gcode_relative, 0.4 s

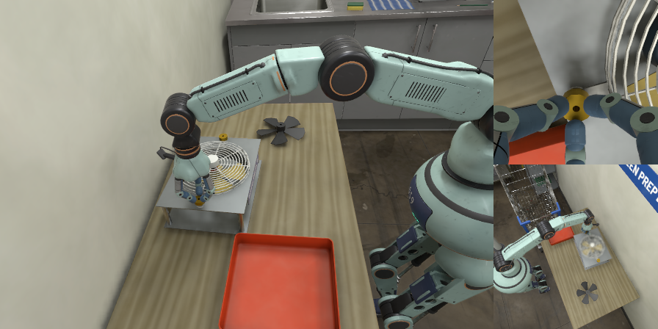R 677 75 939, 1 0 -100, -79 -62 -1, 15, tips 0 -15 147, 14 8 147, -13 7 146. Base. Camera 449 660 1563, 11 -75 -65, -99 -9 -7

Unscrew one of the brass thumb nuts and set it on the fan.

G91 G1 X0.4 Y-0.5 Z0.6 A-0.4 B0.2 C47.1 S15.0
